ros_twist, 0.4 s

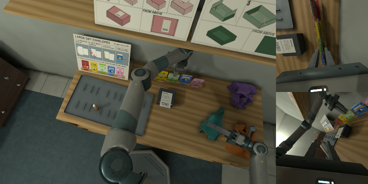R 550 29 261, -23 97 -10, 34 -2 -94, 40. L 753 388 119, -4 -2 -100, 83 55 -4, 24. Base. Camera 170 226 1131, 26 24 -93, 69 -72 1

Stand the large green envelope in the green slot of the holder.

right_twist: {linear: {x: 0.000, y: 0.000, z: 0.000}, angular: {x: 0.00, y: 0.00, z: 0.00}}
right_gripper: {position: 0.040}
left_twist: {linear: {x: -0.003, y: -0.002, z: 0.033}, angular: {x: 0.00, y: 0.00, z: 0.00}}
left_gripper: {position: 0.024}
cmd_vel: {linear: {x: 0.000, y: 0.000}, angular: {z: 0.000}}
